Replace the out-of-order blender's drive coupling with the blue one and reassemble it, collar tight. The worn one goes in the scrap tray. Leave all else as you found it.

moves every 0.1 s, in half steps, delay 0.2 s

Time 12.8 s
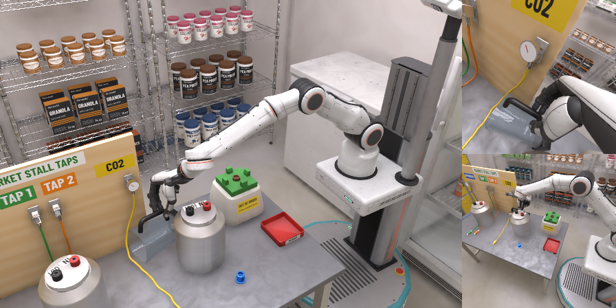C535 R436745519485598484428500570021t521544676i534587678m509587678r486557593l469555585e562649550

Rm500501500
Rt500504501
Rt500504500
Rt500505500
Rt500507497i499494498m500496498l501500499
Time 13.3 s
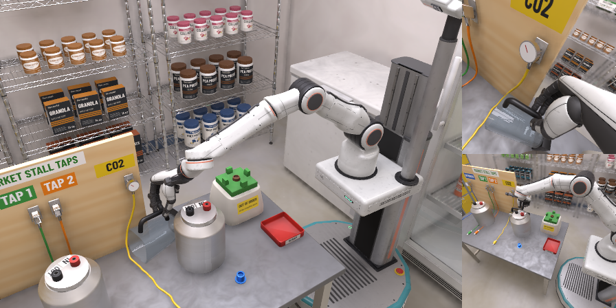C535 R436745519485598485428500570016t522549677i534586679m509586678r486557593l469555585e562649550

Rt502518494i498489496m499490496r500501496l501501497
R501498499t503528489i497483494m499485493r500500496l501501496
Rt503530488r500500496
Rr500500496l501501496
Rr500500496
Rm499486494r500501496l500501497
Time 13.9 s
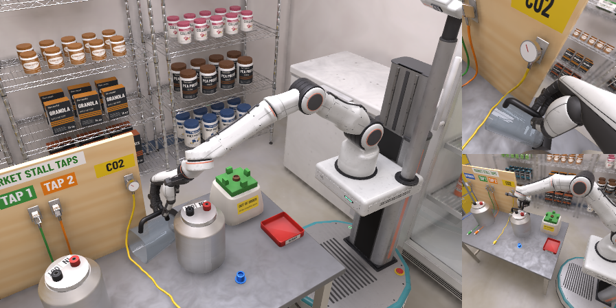C535 R436745519485598485428500570012t521551676i534584678m509584677r486557588l470557580e562649550

R503494503r500501496l500501497
R507486507
R512478513t504529489r500501496l500501497
R518478519
R523484525i497484494r499501497l500501497
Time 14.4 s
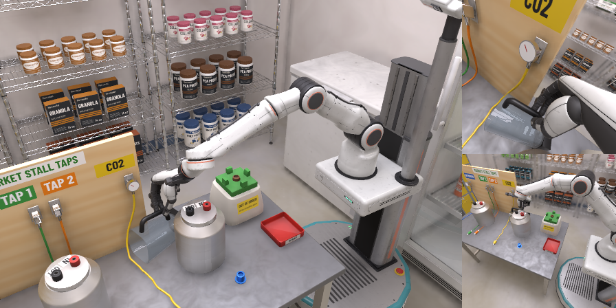C535 R437744520485598485428500570012t521552676i534585678m508585678r486558583l469558575e563647551

R525486526
R525486526r499502498
R525484526
R523484525
R522480526
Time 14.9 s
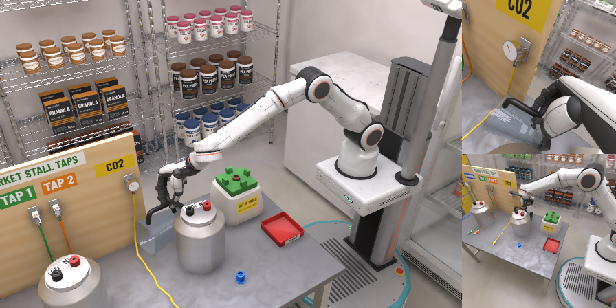C535 R443741526485598484428500570012t521552676i534584678m508585678r485560579l469560572e568639555

R521480525
R519478523
R516478520
hold
hold
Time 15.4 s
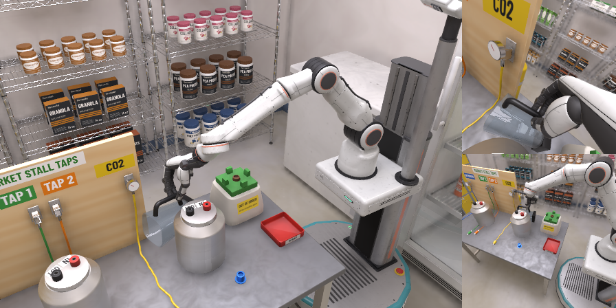C535 R448737532485598484428500570012t521552676i534584678m508585678r485560579l469560572e573633559

R503496500
hold
R506492503
R514488509
R525482518
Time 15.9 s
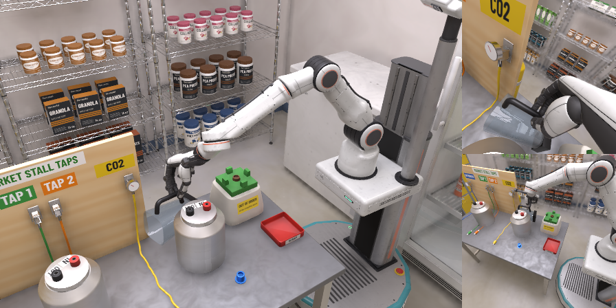C535 R449736533485598484428500570012t521552676i534584678m508585678r485560579l469560572e574633559

R529478525
R526474528
R519468529
R512462530
R508456531
